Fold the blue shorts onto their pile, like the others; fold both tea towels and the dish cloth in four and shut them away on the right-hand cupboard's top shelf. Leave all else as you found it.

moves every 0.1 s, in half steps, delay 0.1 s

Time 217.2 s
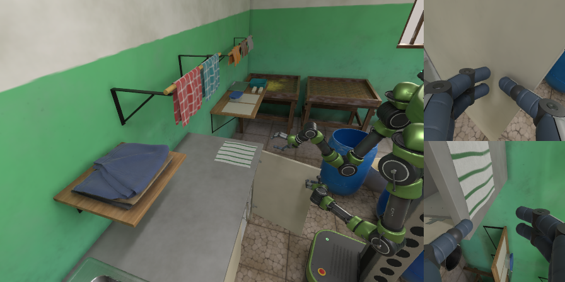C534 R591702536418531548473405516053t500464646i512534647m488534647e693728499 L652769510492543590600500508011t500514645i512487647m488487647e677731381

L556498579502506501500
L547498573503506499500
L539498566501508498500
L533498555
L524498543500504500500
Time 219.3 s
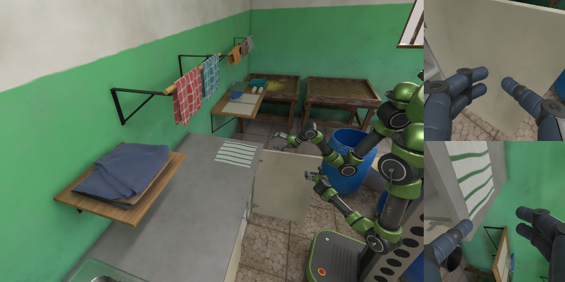C534 R590702535418530548475405518053t500464646i512534647m488534647e693728499 L650756516481539590598507518017t500517645i512484647m488484647e674732382

R490500498485504516500 L481492510503508544500t500501500m500499500
R490498498485504516500 L482492508503508544500t500502500m500498500
R491498496485502516500 L482490508503510544500t500501500
R490498498484504513500 L484490509503510544500t500501500i500499500
R490500498484504513500 L484490509503510544500t500501500
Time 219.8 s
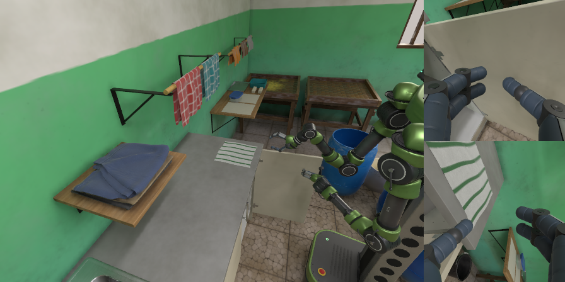C534 R588702535416527547486405528053t500464646i512534647m488534647e695728500 L645755518475530592593535513020t500519646i512482647m488482647e674732384

R490500498482504513500 L486490510501510543500i500499500m500499500
R493500497482504514500 L486490510500510545500t500501500
R494498498482504514500 L486490508498510544500t500501500i500498500m500499500
R494500498482504513500 L486490508498512544500t500501500m500499500
R493500497482504513500 L489490507499512542500t500502500m500498500
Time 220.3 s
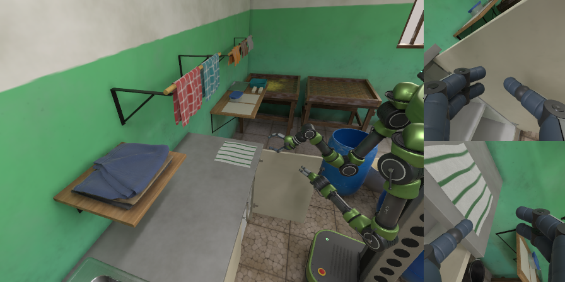C534 R585702535415524547497409542053t500464646i512534647m488534647e696729500 L641752521474520595574567506023t500520646i512481647m488481647e673733386

R493500497482504513500 L488490508499512542500t500501500m500499500
R494500500482506514500i500501500m500501500 L489492507497512542500t500501500i500499500m500499500
R494500498480506514500 L489492507496512544500t500501500m500499500
R494500498480504514500 L489492507496512544500i500499500
R496500499479504511500 L489492507494512543500t500501500m500499500
